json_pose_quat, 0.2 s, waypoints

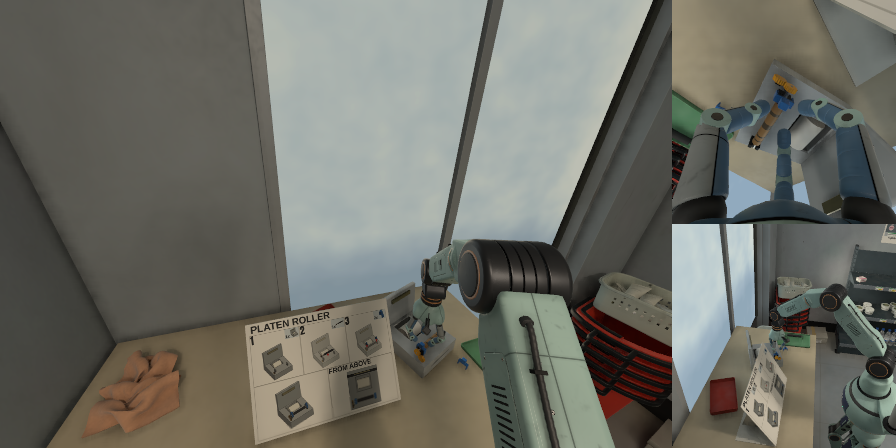R 522 -225 972, 0 0 -100, 93 37 0, 38, tips 0 -27 147, 23 14 147, -23 14 147. Base. Camera 58 187 1609, 89 -23 -39, -25 -97 0
{"arm": {"position": [0.522, -0.225, 0.972], "rotation": [0.001, -0.563, -0.826, 0.000], "gripper": 0.038, "thumb": [0.000, -0.027, 0.147], "index": [0.023, 0.014, 0.147], "middle": [-0.023, 0.014, 0.147]}, "base": [0.000, 0.000, 0.000]}

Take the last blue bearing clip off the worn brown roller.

{"arm": {"position": [0.522, -0.225, 0.962], "thumb": [0.000, -0.026, 0.146], "index": [0.024, 0.014, 0.147], "middle": [-0.024, 0.014, 0.147]}}
